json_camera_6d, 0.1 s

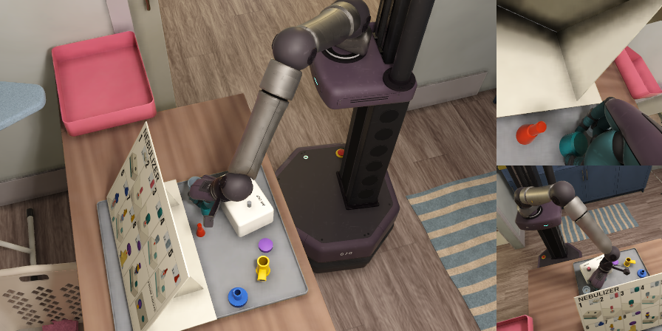R -118 116 1543, 8 48 87, -88 -39 29, 15, tips 15 25 124, 16 68 125, 6 44 64, -10 41 58, -21 40 52. Base. Camera 1345, -1 -59 -81
{"arm": {"position": [-0.118, 0.116, 1.543], "rotation": [-0.477, 0.788, -0.389, -0.875, -0.386, 0.292], "gripper": 0.015, "thumb": [0.015, 0.025, 0.124], "index": [0.016, 0.068, 0.125], "middle": [0.006, 0.044, 0.064], "ring": [-0.010, 0.041, 0.058], "little": [-0.021, 0.040, 0.052]}, "base": [0.000, 0.000, 0.000]}

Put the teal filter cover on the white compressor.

{"arm": {"position": [-0.118, 0.116, 1.542], "rotation": [-0.477, 0.788, -0.389, -0.875, -0.386, 0.292], "gripper": 0.000, "thumb": [0.016, 0.037, 0.121], "index": [0.017, 0.056, 0.122], "middle": [0.006, 0.045, 0.063], "ring": [-0.010, 0.042, 0.057], "little": [-0.021, 0.040, 0.052]}, "base": [0.000, 0.000, 0.000]}
